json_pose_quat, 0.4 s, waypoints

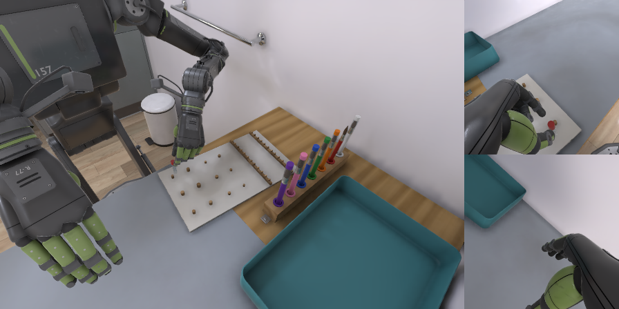R 524 -131 245, 0 0 -100, 100 0 0, 96, tips 15 -12 123, 21 106 124, 4 106 125, -13 107 122, -28 104 102. L 338 113 75, -20 -36 -91, -88 48 0, 12, tips 15 -28 125, 15 -66 126, 6 -43 74, -10 -40 66, -22 -39 59. Base. Camera 769 -98 570, -48 49 -73, 70 71 2
{"right": {"position": [0.524, -0.131, 0.245], "rotation": [0.000, -0.707, -0.707, 0.001], "gripper": 0.096, "thumb": [0.015, -0.012, 0.123], "index": [0.021, 0.106, 0.124], "middle": [0.004, 0.106, 0.125], "ring": [-0.013, 0.107, 0.122], "little": [-0.028, 0.104, 0.102]}, "left": {"position": [0.338, 0.113, 0.075], "rotation": [0.182, 0.497, -0.842, 0.106], "gripper": 0.012, "thumb": [0.015, -0.028, 0.125], "index": [0.015, -0.066, 0.126], "middle": [0.006, -0.043, 0.074], "ring": [-0.010, -0.040, 0.066], "little": [-0.022, -0.039, 0.059]}, "base": [0.000, 0.000, 0.000]}

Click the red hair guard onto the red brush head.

{"right": {"rotation": [0.001, -0.707, -0.707, 0.001]}, "left": {"position": [0.334, 0.107, 0.056], "rotation": [0.185, 0.497, -0.841, 0.106], "gripper": 0.002, "thumb": [0.015, -0.035, 0.125], "index": [0.016, -0.058, 0.126], "little": [-0.021, -0.039, 0.058]}}
